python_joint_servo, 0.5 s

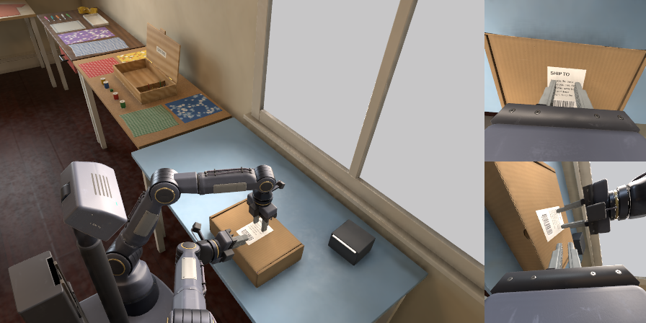R joints -61 2 -4 131 87 -55 -152, 400 -43 141, 93 5 -36, 37 -18 91, 10. L joints -42 42 -18 58 -6 90 28, 511 4 103, 1 0 -100, 2 -100 0, 36. Torso joints 264. Base. Camera -51 -619 1070, 47 62 -63, 81 -58 3
right.servo_j([-1.059, 0.037, -0.062, 2.283, 1.524, -0.966, -2.647])
right.gripper.move(0.010)
left.servo_j([-0.724, 0.733, -0.315, 1.009, -0.110, 1.575, 0.492])
left.gripper.move(0.036)
torso.move(0.264)
base.move(0.000, 0.000, 0.000)

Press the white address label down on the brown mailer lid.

right.servo_j([-1.012, -0.193, -0.096, 2.385, 1.395, -0.897, -2.584])
left.servo_j([-0.758, 0.678, -0.316, 1.130, -0.119, 1.518, 0.523])
